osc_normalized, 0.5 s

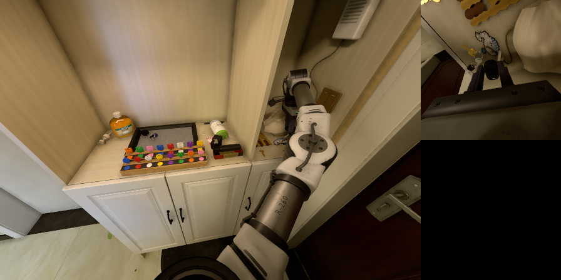R 734 -509 95, -4 -20 -98, 97 -23 1, 31. Base. Head -12 38. Camera 254 -18 460, 77 -17 -61, -21 -98 0

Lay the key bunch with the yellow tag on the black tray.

[-0.269, 0.002, 0.310, 0.000, 0.000, 0.000, 1.00, 0.000, 0.000, 0.000, 0.000, 0.000]
